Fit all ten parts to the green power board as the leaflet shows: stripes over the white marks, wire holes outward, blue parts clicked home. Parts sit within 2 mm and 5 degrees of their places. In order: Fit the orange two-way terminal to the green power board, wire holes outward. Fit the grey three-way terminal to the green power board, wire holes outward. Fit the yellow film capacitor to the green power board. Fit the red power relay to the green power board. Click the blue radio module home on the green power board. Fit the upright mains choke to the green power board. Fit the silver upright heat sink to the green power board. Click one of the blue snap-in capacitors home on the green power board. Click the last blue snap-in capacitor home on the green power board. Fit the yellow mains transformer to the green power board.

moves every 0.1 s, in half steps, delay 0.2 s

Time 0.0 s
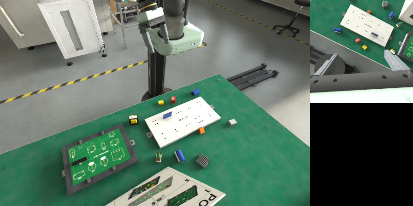C549 R502581391533588467448488416110e517476476

hold
R504500496
R510500490498504498500
R519500477496508496500
R529500465496510492500
R536500457494512490500
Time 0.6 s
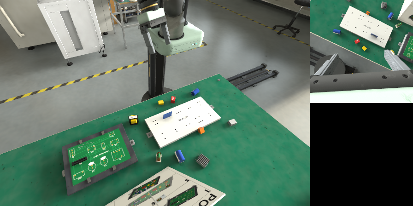C549 R505581388533587465445487417110e517477475

R540500452494514490491
R542498450492514492500
R542498450492514490481
R542500450492514490500
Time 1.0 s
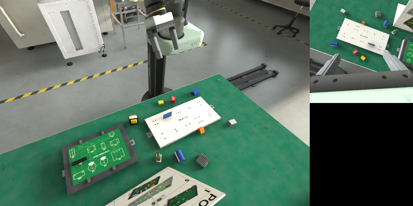C549 R512581379535584458437488423101e516477471

R542502450492514490484
R542518450492514490500
R542538450492514490485
R542560450492514490500
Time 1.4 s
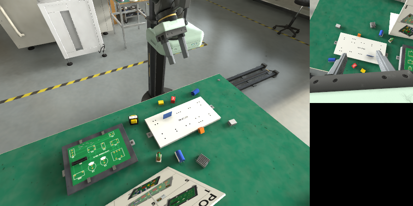C549 R521582368536578450429488431069e516478466

R540578452492514490485
R540588452494514490500
R538588452494514490500
R540588452492514490491
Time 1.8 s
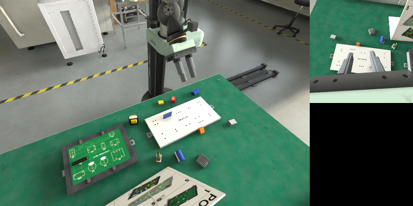C549 R530596357536573442421490440039e514483452

R538590452492514492500
R540590450492516492500
R540588450492516490500
R538584450492514492500
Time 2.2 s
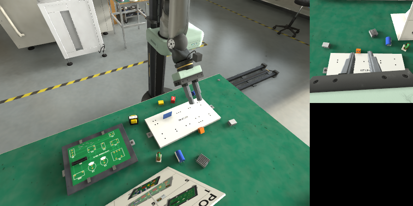C549 R539616346534567435414494449030e517494430

R536576453492514492500
R531558463492512492500
R519538475494508496500
R509520486496504498500
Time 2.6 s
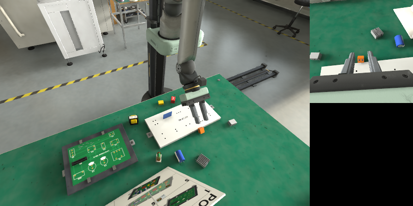C549 R548635335531561427409497459030e529514410

hold
R500502498
hold
hold
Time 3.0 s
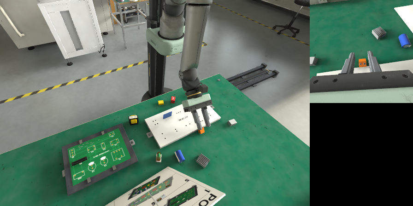C549 R550637333530559425408497461030e531517408

R500502500500500498500
R498506500498498496500
R498518498498498494500
R500530498498498494500
R500530500e489528482
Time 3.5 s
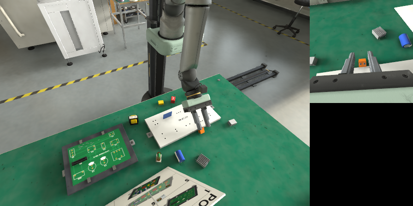C549 R550638333531559425408498460030e530518407

R498518500
R498508500
hold
hold
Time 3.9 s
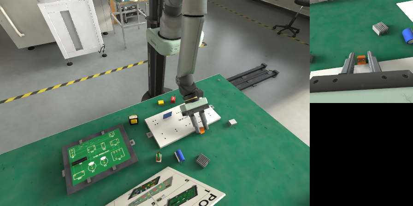C549 R549643333533557425408500460030e528524404

R500500500500500500470
hold
hold
hold
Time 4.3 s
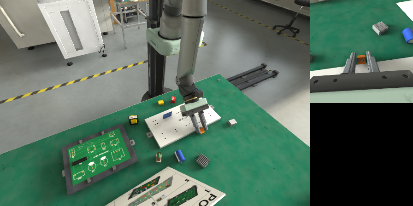C549 R549644333533557425409500460019e528524404

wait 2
R500494500
R500488500
R500476500
R498466500
R488460498502500502500
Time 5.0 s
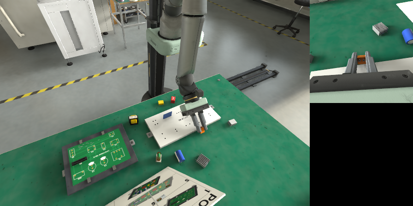C549 R549642333533557425408500460019e528523404

R472456497506500502500
R444460494512498506500
R420468491516498507500
R406482490518498507500
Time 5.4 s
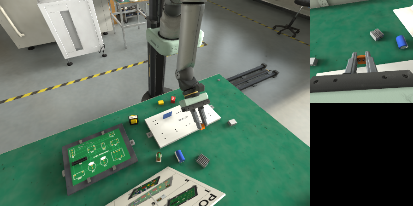C549 R546634332533559426408500460019e525515409

R404494490518498509500
R410500490518498509500e407500516
R418502491516498507500e401508516
R422500491514498507500e417512515
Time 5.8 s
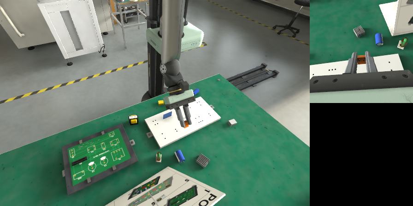C549 R527630331530570435409500458019e510510414

R432498491512498508500e464506507
R436500493512498506500
R434502495514498507500
R420502493516498509500
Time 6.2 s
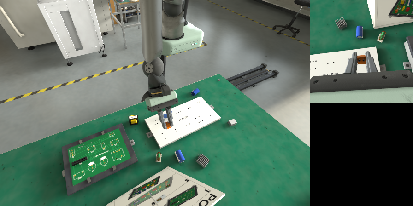C549 R510630329526578443410500457019e494512417

R408502492518498509500
R398502490520498509500
R398502490520498511500
R399502488520498511500
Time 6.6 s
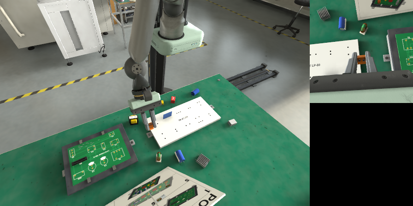C549 R492630327523586454410500456019e501514413

R401504488518500511500
R406512490518500509500
R418518491516498507500
R440518494510498506500
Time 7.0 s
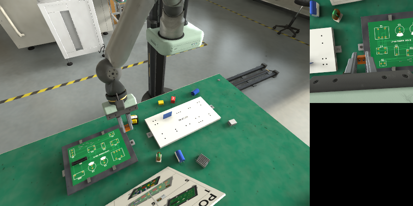C549 R470630325516593468411500455019e501524406

R464512497504500504500
R484504499502500502500
hold
hold
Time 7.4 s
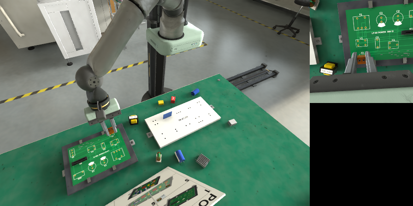C549 R456634324512596477411500454019e496535402

hold
R502504498
R502508498
R502510500
R502508500
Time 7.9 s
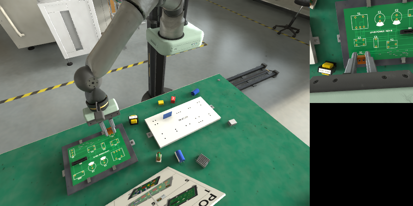C549 R456634324512597477411500454019e496536402

R502508500
R500508500
R500506500
R500506500
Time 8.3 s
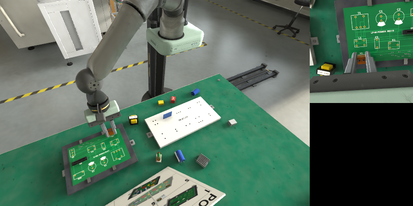C549 R456636323512597477411500454019e496537401

R500506500
R500506500
R500506500
hold
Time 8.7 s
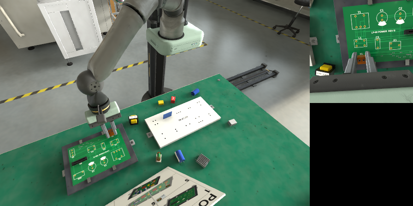C549 R456637323512597477411500454019e496537401

hold
R500500500
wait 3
R500500500500500500510
R500500500500500500508
hold
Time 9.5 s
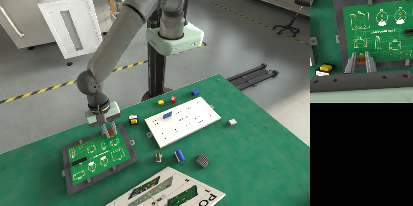C549 R456637323512597477411500454021e496537401

hold
hold
R500494500
R500488500
R500478500
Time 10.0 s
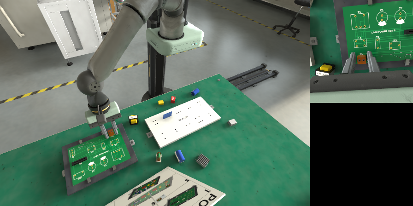C549 R456637324512597477411500454027e496537401

R504470500
R514470501498500500500
R530478505496502498500
R556490510494502496500
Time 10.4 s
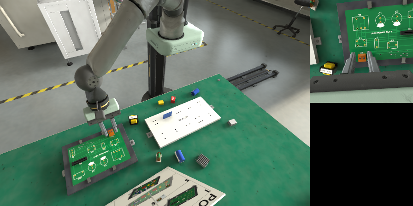C549 R457631324512596477411500454027e497533402

R579496515492502496500
R591498516492502496500
R593498516492502496500
R595500518490502496500
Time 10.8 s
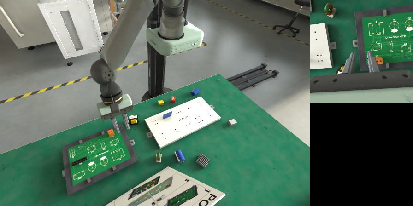C549 R473630326514595471411500455027e505523406

R595500518490502494503
R595500518492502494500
R595500518492504494500
R597500518490504494500
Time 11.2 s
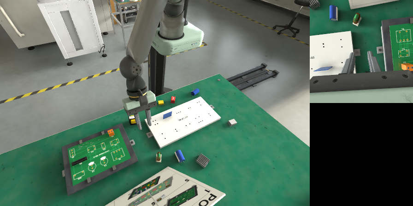C549 R491630330517592464410499457030e510515410

R595500518490502496504
R593500516490502496500
R589498517492502494500
R567498513494502496500
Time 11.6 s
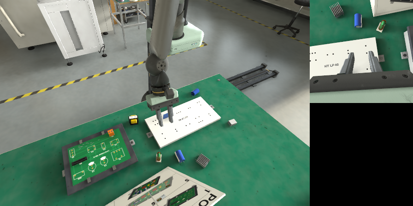C549 R513630333518588457409499459034e514509415

R546500508496500498500
R538500505496500498500
R538504507496500496503
R540504510496500496504e402526502
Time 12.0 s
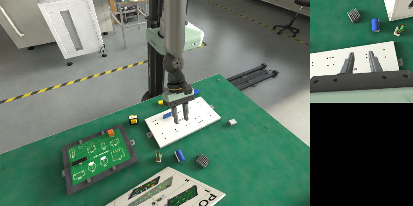C549 R526630336520586453408499460034e512506417

R548500510496502498500e388540500
R562494510492502496500e412544495
R576496511492502494500e449542486
R587498515490502494500
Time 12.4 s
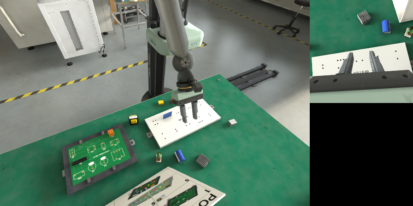C549 R536630338520584450408499461038e494512417

R595500516490502494500
R597504516490502494503
R597514518490502494500
R597528518490502496500
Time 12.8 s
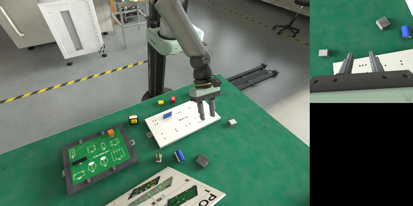C549 R555630341523579443407500463038e487521413

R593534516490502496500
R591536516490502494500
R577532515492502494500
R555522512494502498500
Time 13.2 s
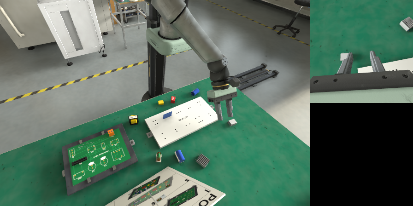C549 R579637345524573436407500465041e496537401

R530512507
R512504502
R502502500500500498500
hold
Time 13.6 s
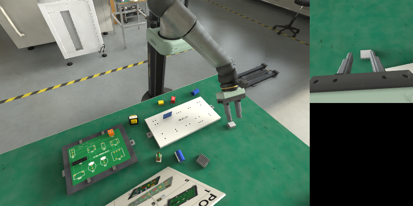C549 R587640346524571434406500465041e502542398

hold
R494490492
R487482480
R477486467500502500500e484494507
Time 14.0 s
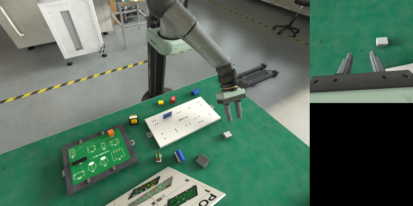C549 R587640346525571434406500465041e502543397

R468498457498504500500
R471510463
R481516477500502500500
R492512488
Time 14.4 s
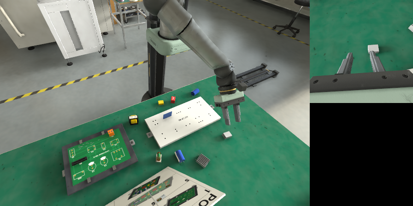C549 R581638339523570433406500467041e499542399

hold
R500500500
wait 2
R498490494
R494482488
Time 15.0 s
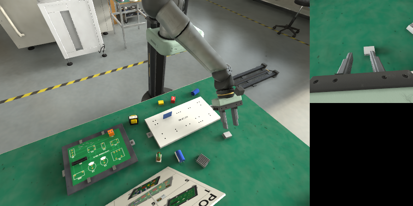C549 R579640337523571433405500468041e498543398

R487486480
R483498475
R485510479
R491516486
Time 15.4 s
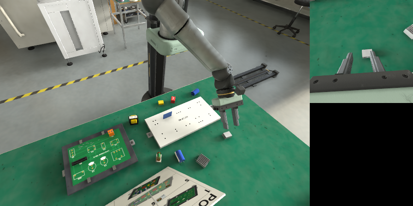C549 R578637334523571433405500468041e497541399

R496512492500500502500
hold
hold
hold
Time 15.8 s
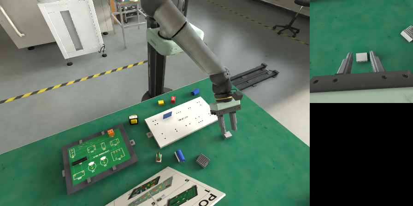C549 R576640331523571433405500468041e497543399

R500502500
R500506502
R500518502
R500530502
R500528502500500498500
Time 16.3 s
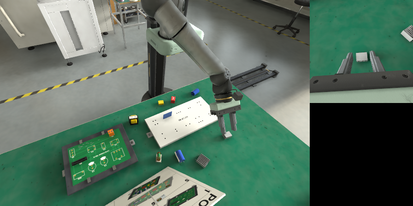C549 R576641331522571433405499468041e497544398

R498518502
R498508500
hold
hold
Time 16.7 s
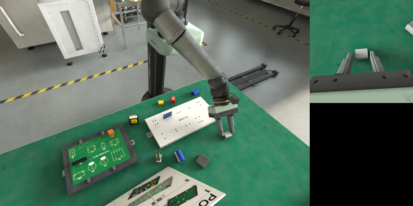C549 R575646331523571433405500468041e496549397

R500500500500500500460
hold
hold
hold
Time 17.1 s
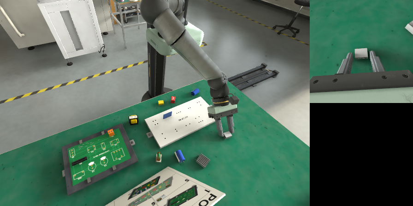C549 R575646331523571433405500468029e496549397

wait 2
R500494500
R500486500
R500476500
R498466500
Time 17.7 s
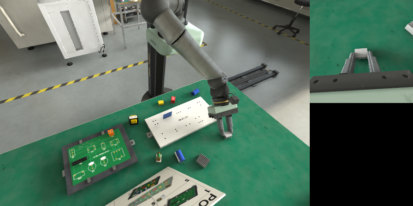C549 R575645331523571433405500468029e496548397

R488458498502498504500
R474452495502494510500
R452454492507488516500
R430460489509482522500
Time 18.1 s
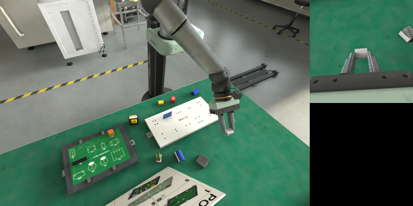C549 R574637331522572434406498467029e496541400

R415470485511478526500e514418539
R413482485511478528500
R413492485511478528500
R415496485511480526500e521466517
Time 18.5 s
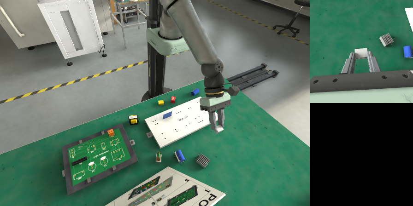C549 R558630328518579442413486453029e498524407

R413498485511480526500e476498509
R409502486511478528500e442518504
R411502487511476528500
R411502485511476528500
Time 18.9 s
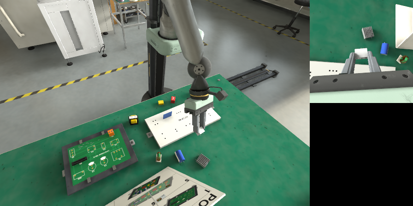C549 R538629325510586451425474439029e500516411

R411502485511478528500
R409502486511478528500
R409500486511476528500
R409500484509476528500
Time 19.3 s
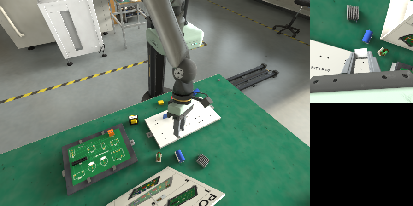C549 R519629322500591459444466425029e488522412

R411500483509478530500
R411500483511478530500
R409500486511478528500
R407500486509478528500
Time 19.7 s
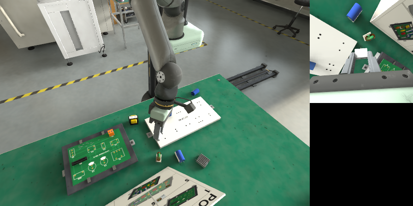C549 R499629319486593466466463414029e482527412

R411498483509478528500
R413500483511478528500
R409500486511478528500
R409500486509478528500
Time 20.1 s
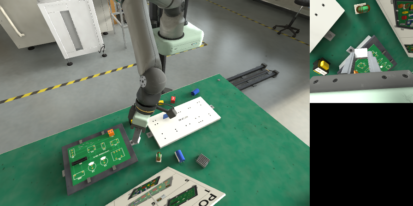C549 R479629316473591470489466407029e479531411

R411500483509478528500
R411498483511478528500
R411498483511478528500
R409498484509478530500
